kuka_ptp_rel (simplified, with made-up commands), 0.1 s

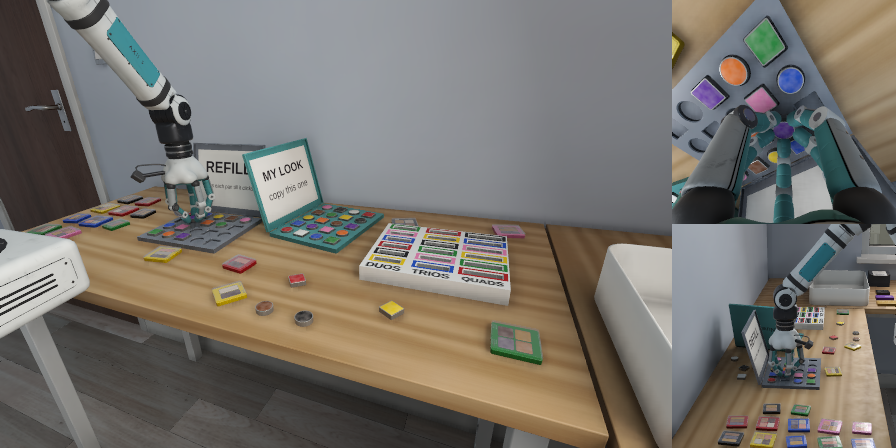R joints -6 25 114 0 41 8, 537 47 30, 0 0 -100, 100 -4 0, 24, tips 0 -20 147, 18 -6 146, 12 16 147, -12 16 147, -19 -6 147. Torso joints 531. Base. Camera -115 -586 333, 86 33 -38, 34 -94 -4

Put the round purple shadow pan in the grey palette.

PTP_REL {A1 -0.03, A2 0.16, A3 0.13, A4 0.00, A5 -0.29, A6 0.03}
GRIP(8.9)
SET_thumb({thumb_x 0.0, thumb_y -2.5, thumb_z 1.0})
SET_index({index_x 2.4, index_y -1.0, index_z 0.9})
SET_middle({middle_x 2.5, middle_y 2.0, middle_z 1.6})
SET_ring({ring_x -1.7, ring_y 3.0, ring_z 1.5})
SET_little({little_x -2.9, little_y -0.4, little_z 1.5})
